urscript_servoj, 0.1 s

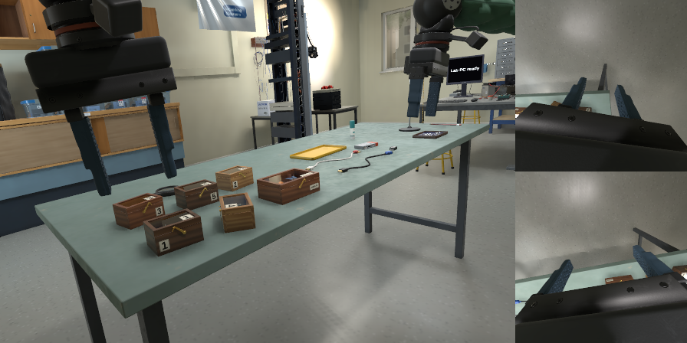R joints 95 34 -84 97 95 -90 51, 811 -60 221, 5 12 -99, -23 97 10, 110. L joints 116 70 -110 95 103 -90 12, 759 552 229, 2 -10 -99, 21 97 -9, 53. Torso joints 568. Camera 423 628 298, 81 -53 -24, -57 -82 -9
servoj([1.6575, 0.5934, -1.4676, 1.6968, 1.6591, -1.5771, 0.8868]) # right
rq_move(0) # right
servoj([2.0316, 1.2172, -1.9208, 1.6580, 1.8064, -1.5736, 0.2073]) # left
rq_move(132) # left
set_torso([0.568])

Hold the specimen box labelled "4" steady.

servoj([1.6271, 0.5319, -1.4566, 1.6249, 1.6262, -1.4877, 0.7573]) # right
servoj([1.9841, 1.1446, -1.9139, 1.5833, 1.8529, -1.4997, 0.0811]) # left
rq_move(169) # left
